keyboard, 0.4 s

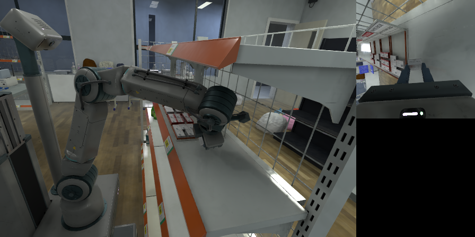R 106 276 505, 6 74 67, 25 64 -73, 30. Base. Camera 1280, 2 38 93, 100 -5 0

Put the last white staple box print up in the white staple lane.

> a13 f2 w20 i2 q35 l25 x10
